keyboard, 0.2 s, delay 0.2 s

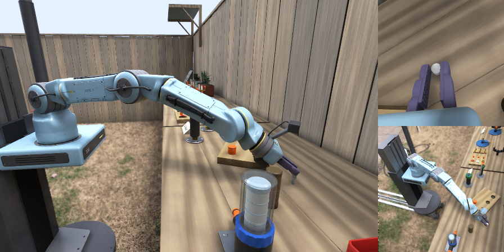R 271 257 468, 79 58 -21, -26 0 -97, 16. Camera 304, 0 28 96, 100 1 0

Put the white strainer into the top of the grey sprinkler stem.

> a2 r13 w3 x5
